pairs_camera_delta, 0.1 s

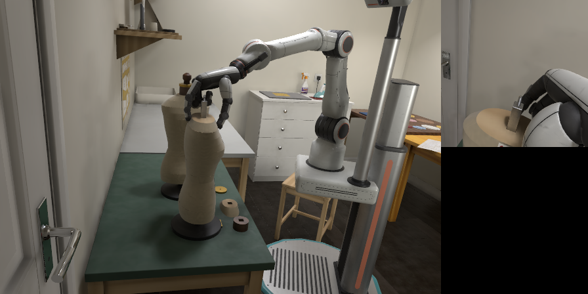R -49 -86 983, -18 97 -14, -94 -21 -25, 50, tips 22 18 177, 21 114 178, 9 64 89, -14 61 79, -31 59 73. Base. Camera 608, 8 -94 -32

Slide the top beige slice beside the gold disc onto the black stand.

position x=+0 y=+1 z=+0 rotation rx=-0.8 ry=-0.3 rz=+0.1 grip=-13 thumb thumb_x=-1 thumb_y=-1 thumb_z=+0 middle middle_x=+0 middle_y=+0 middle_z=+0 ring ring_x=+0 ring_y=+0 ring_z=+0 little little_x=+1 little_y=+0 little_z=+0 | base forward=+0 left=+0 turn_left=+0.0
